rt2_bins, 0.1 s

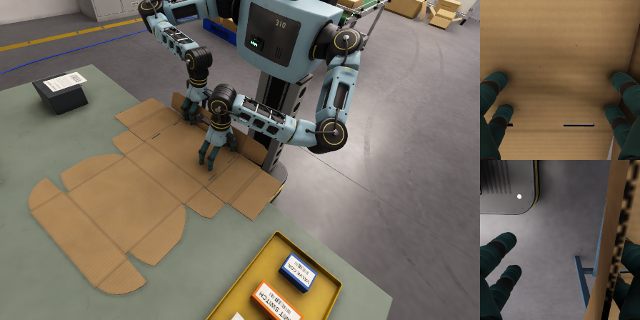R 336 -111 816, 1 0 -100, 100 3 1, 82, tips 19 -48 131, 19 50 131, -19 50 131, -19 -49 131. L 435 87 815, 0 0 -100, -100 -5 0, 97, tips 19 56 131, 19 -57 131, -19 -57 131, -19 56 131. Base. Camera 833 415 1404, -56 -33 -76, -64 76 13

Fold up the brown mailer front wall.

0 126 129 128 128 128 127 71 128 128 128 128 128 128 128 128 128 128 128 128 128 128 128 128 128 126 38 128 128 128 128 128 128 128 128 128 128 128 128 128 128 128
